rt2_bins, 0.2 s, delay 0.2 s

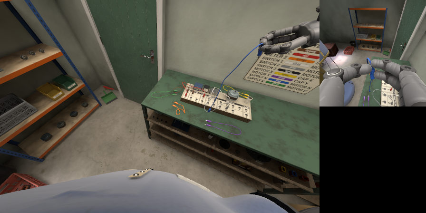R 669 -314 550, 7 88 -48, 99 -10 -5, 1, tips 0 -14 159, 15 5 160, -15 14 161. Base. Camera 130 6 751, 60 12 -79, 19 -98 -1

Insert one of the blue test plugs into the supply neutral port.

0 129 136 128 129 127 128 255 128 126 130 128 129 128 128 130 129 128 128 128
